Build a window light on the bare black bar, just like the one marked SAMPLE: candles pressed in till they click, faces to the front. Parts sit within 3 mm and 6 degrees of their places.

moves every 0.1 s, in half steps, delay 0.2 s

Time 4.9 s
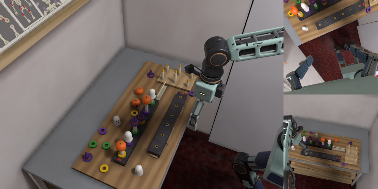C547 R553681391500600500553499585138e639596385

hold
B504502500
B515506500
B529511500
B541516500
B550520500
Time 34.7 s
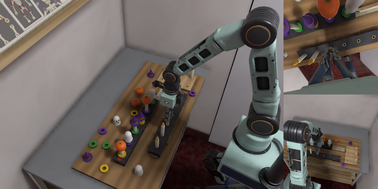C547 R529734429499600500542500591009e582600403

R503526500
R501512502
R502500499
R502498499
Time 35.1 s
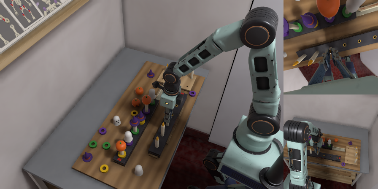C547 R529736429499600500542500591009e582600403

R501498502499500498511
hold
R500498500
hold
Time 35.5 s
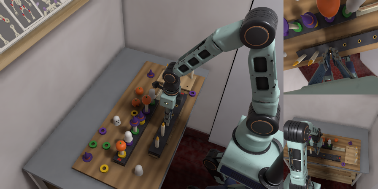C547 R529735429500600500542500591015e582600404

hold
hold
R500484500
R501462504
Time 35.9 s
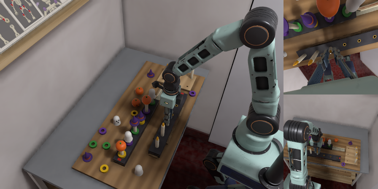C547 R529735429500600500542500591020e582600403

R509438518
R518424537500500500510
R531438564
R541462587
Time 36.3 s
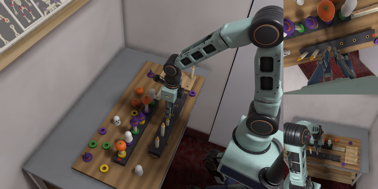C547 R531723433500600500542500591020e591597401

R545480599
R548486602
R548486602
R547488600
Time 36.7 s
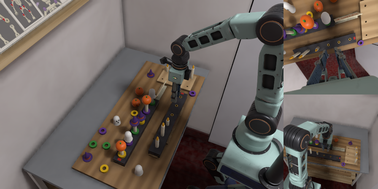C547 R540717453500600499542501591030e594597404

R547488600
R545488599
R548486602
R547486600e482514542
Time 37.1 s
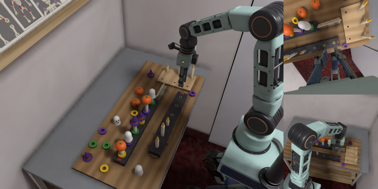C547 R551714475500600499542501591030e592599411

R547486600
R544486597503500500500
R547488600
R546494596
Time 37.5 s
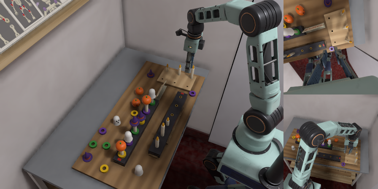C547 R561711496500600499542501591030e588603422

R537520578
R525546556
R512552529
R503542510
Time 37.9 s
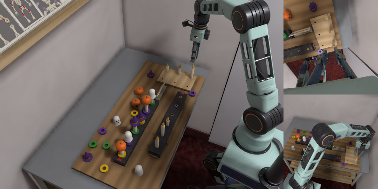C547 R569714513500600499542501591030e586609435

R500524500
R499508498
hold
hold
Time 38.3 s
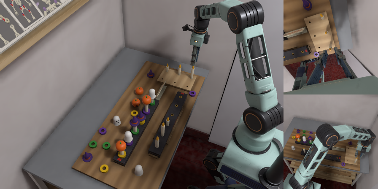C547 R569720515500600500542500591030e585611437

hold
R499516498
R500530497
R499538498
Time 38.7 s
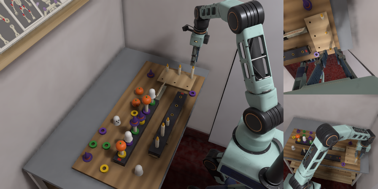C547 R569721514500600500542500591030e585611437

R500532500
R500520500
hold
hold
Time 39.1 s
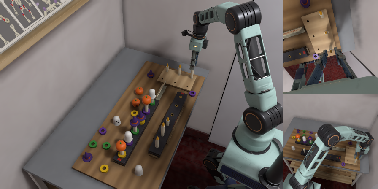C547 R569728514500600500542500591030e584613440

R500500500500500500470
hold
hold
hold
hold
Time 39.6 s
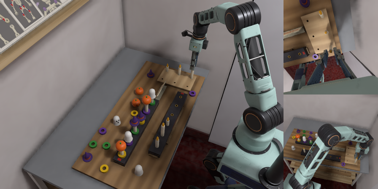C547 R569728514500600500542500591012e584613440

hold
hold
hold
R500484500
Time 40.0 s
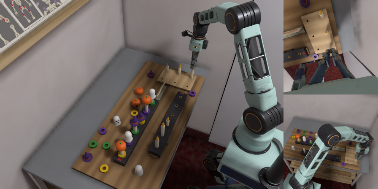C547 R569728514500600500542500591009e584613440

R499464496
R493442485
R484432467
R471444439
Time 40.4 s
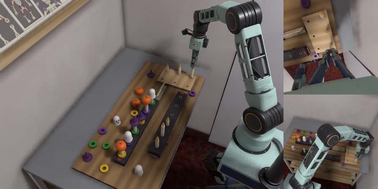C547 R569723514500600500542500591009e586610436

R461466416
R455478406
R455482406
R454484404
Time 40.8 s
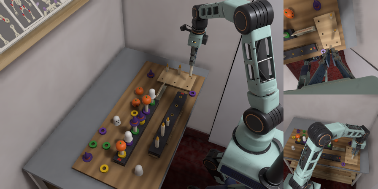C547 R562712499500600501542499591009e588603422

R454484404
R454484404
R454484404
R454484404
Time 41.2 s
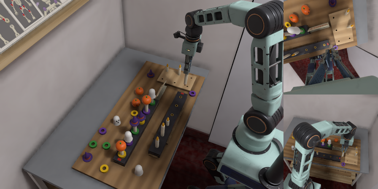C547 R552709479500600501542499591009e593598409

R454484404497500500500
R455486406
R457494412
R466518430
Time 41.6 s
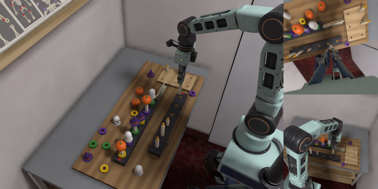C547 R542705458500600501542499591009e598596400

R476544453
R487550477
R495540494
R500522500
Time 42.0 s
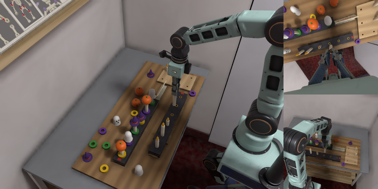C547 R536710444501600500542500591009e596596400

R501506502
hold
hold
hold
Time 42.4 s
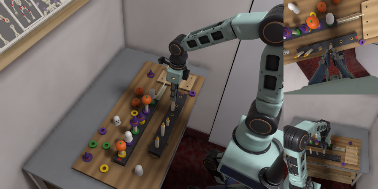C547 R536714444500600500542500591009e595596401

R500512500
R500524500
R500532500
R500534500
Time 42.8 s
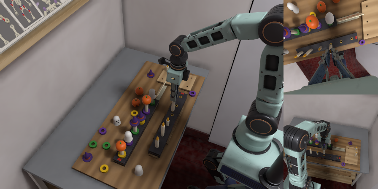C547 R536716444500600500542500591009e595596401

R500528500
R500522500
hold
R500504500
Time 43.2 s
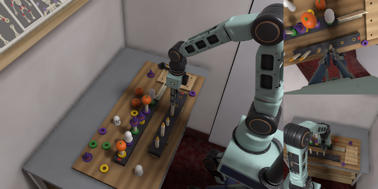C547 R536723444500600500542500591009e590597403

hold
hold
R500510500
R500520500
R502526499
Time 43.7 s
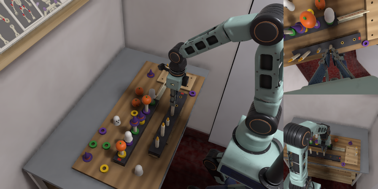C547 R536724444500600500542500591009e590598404

R502536499
hold
hold
R504512499
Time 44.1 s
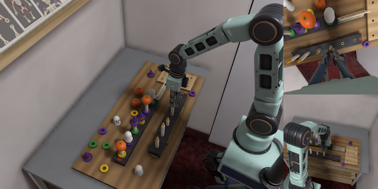C547 R535726444499600500542500591009e589598404

R504500499
R503496500
R500496500500500500511
hold
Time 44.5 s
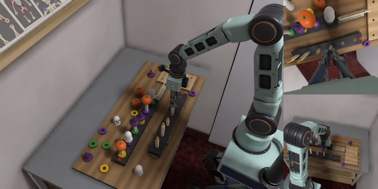C547 R536726444500600500542500591009e589598404

hold
R500500500
hold
hold
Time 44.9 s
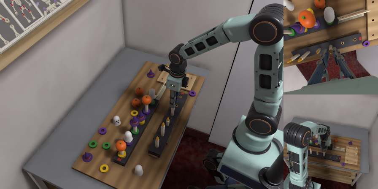C547 R536725444500600500542500591020e590598404

hold
R500486500
R500468503
R501450517
R501444537500500500510
R500460566
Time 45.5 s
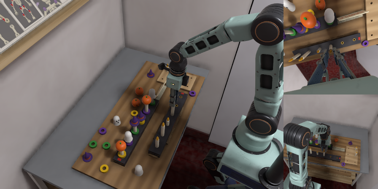C547 R536721445500600500542500591020e593597402

R500484588
R498500602
R499504604
R499504604
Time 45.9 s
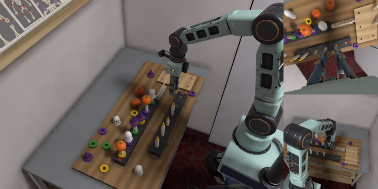C547 R536713460500600500542500591030e589599408

R499502604
R499502604
R499504604
R499504604
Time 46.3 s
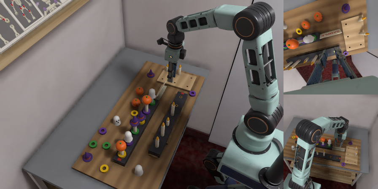C547 R536714483500600499542501591030e581605421

R499502604
R499502601
R499504601
R499512601
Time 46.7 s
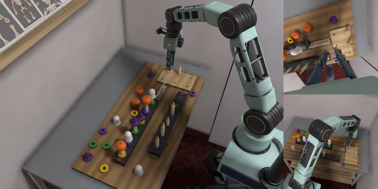C547 R535714505500600499542501591030e575615436

R497524595503500500500
R498550572
R500570546
R500562520
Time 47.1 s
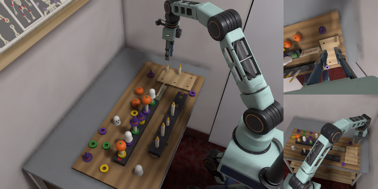C547 R535717524500600499542501591030e572626448

R498542507e488516504
R500520500
R499506498
hold
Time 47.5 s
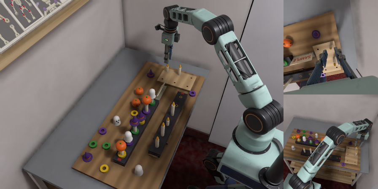C547 R535730530500600499542501591030e570634454

hold
R500500500
hold
hold
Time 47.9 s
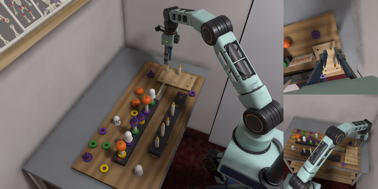C547 R535730530500600500542500591030e569634453

R500516500
R502532499
R502540499
R500534500
R500520500
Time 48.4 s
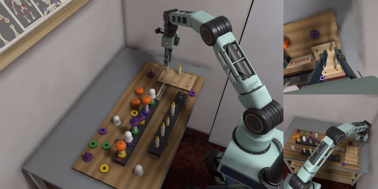C547 R535736530500600500542500591030e569635454

hold
hold
R500500500500500500470
hold
hold
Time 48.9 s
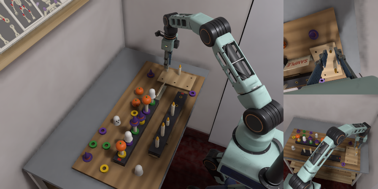C547 R535738530500600500542500591030e569636455

hold
hold
hold
hold
hold
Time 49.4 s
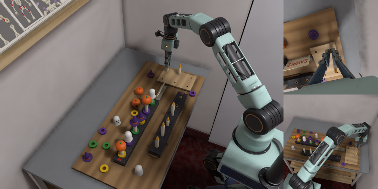C547 R535738530500600500542500591010e569636455

hold
hold
R500482500
R500462497
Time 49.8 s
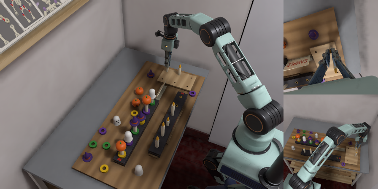C547 R535738530500600500542500591009e569636455

R503440480
R504432456
R507444427
R510468404
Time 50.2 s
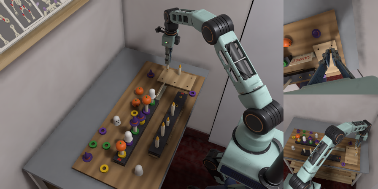C547 R536727526499600500542500591009e571628449

R511482393
R512484390
R513486392
R513486392
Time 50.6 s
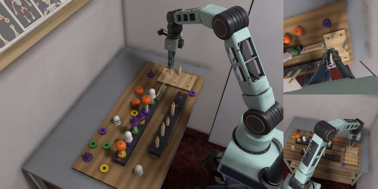C547 R538721503499600501542499591009e576613433

R512484390
R512484390
R512486390
R511490396
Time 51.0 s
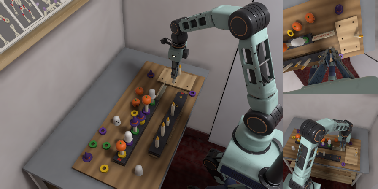C547 R541718479499600501542499591009e584602417

R510506414
R505524438
R503536468
R500536490
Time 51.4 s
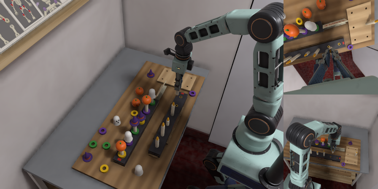C547 R543718462500600501542499591009e591598407

R500524500
hold
hold
hold
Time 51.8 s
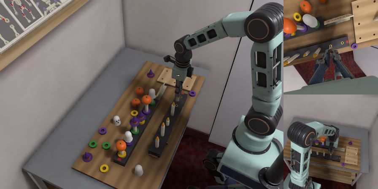C547 R543725459500600500542500591009e589599408

hold
R500512500
R500524500
R500532500
R500534500
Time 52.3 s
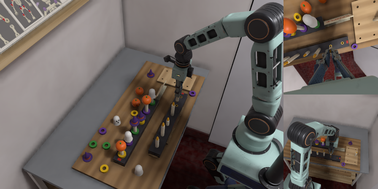C547 R543726459500600500542500591009e588599409

R502528499
R500520500
R500510500
R500504500
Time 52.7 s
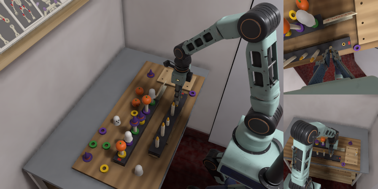C547 R543733459500600500542500591009e584601412

hold
hold
R500510500
R500522500
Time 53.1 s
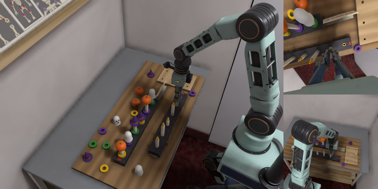C547 R543734459500600500542500591009e584601412

R500526500
R502534499
hold
hold
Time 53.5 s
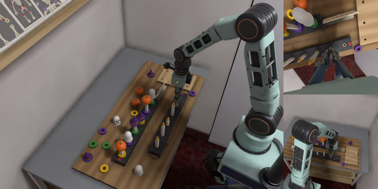C547 R543735459499600501541500591009e583601413

R502512499
R502500499
R502498499
R500496500499500498511
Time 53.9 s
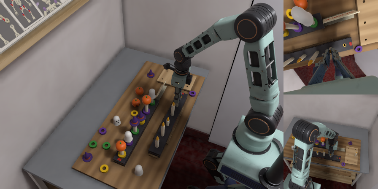C547 R543736459499600500541500591009e583602413

hold
R501498502
hold
hold
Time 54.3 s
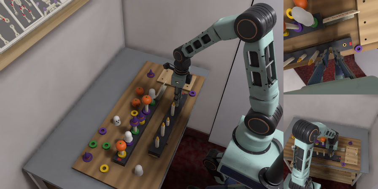C547 R543735459500600500541500591020e583602413

hold
R500486500
R500468503
R502448516
R504438535500500500510
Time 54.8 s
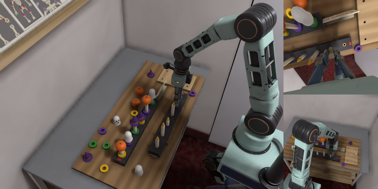C547 R543734459500600500541500591020e584601413

R510454563
R511474587
R514486600
R515488602
